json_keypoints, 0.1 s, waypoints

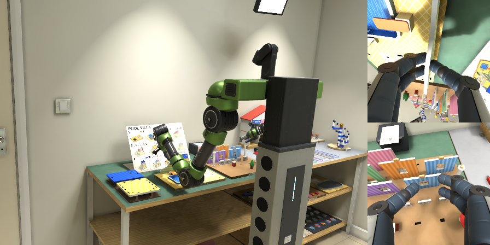R 546 -418 174, 79 -8 -61, -9 -100 2, 29, tips 0 -24 146, 12 22 147, -12 22 147. L 588 141 84, -15 -45 -88, 99 -8 -13, 0, tips 0 8 144, 12 -8 146, -12 -9 146. Base. Camera -938 1119 680, 81 -56 -19, -56 -83 5
{"right": {"points": [451.2, -408.2, 246.8, 548.5, -393.9, 173.7, 544.0, -442.6, 174.5], "thumb": [0.0, -23.7, 145.7], "index": [11.5, 22.4, 146.6], "middle": [-11.5, 22.4, 146.6]}, "left": {"points": [606.7, 195.1, 189.0, 598.1, 140.2, 82.2, 578.3, 141.7, 84.9], "thumb": [0.0, 7.8, 144.3], "index": [11.5, -8.4, 145.9], "middle": [-11.5, -8.6, 145.9]}, "base": [0.0, 0.0, 0.000]}

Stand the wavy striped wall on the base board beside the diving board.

{"right": {"points": [452.0, -407.8, 247.4, 548.8, -392.9, 173.8, 544.5, -441.9, 174.7], "thumb": [0.0, -23.9, 145.7], "index": [11.5, 22.8, 146.7], "middle": [-11.5, 22.8, 146.7]}, "left": {"points": [607.8, 193.9, 189.8, 598.4, 140.2, 82.4, 578.2, 141.8, 85.3], "thumb": [0.0, 9.8, 144.4], "index": [11.5, -9.9, 145.9], "middle": [-11.5, -10.1, 146.0]}, "base": [0.1, -0.7, 0.000]}
